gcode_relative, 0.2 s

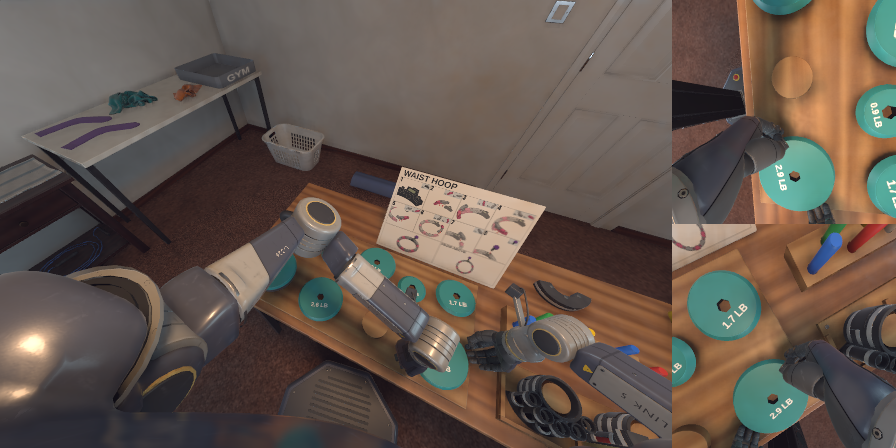R 304 -271 72, -12 70 -70, 16 -68 -71, 13, tips 23 78 101, 21 106 124, 4 106 125, -12 107 122, -28 104 102. L 276 -177 71, 30 -64 -71, 26 -66 71, 13, tips 23 -77 101, 21 -104 125, 4 -106 125, -13 -107 122, -28 -104 102. Base. Camera 106 17 736, 60 16 -78, 26 -97 0

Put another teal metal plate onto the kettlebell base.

T1 G91 G1 X-1.4 Y4.3 Z-5.6 A0.0 B0.0 C0.0 S13.3
T2 G91 G1 X1.2 Y-4.4 Z-4.7 A0.0 B0.0 C0.0 S12.8
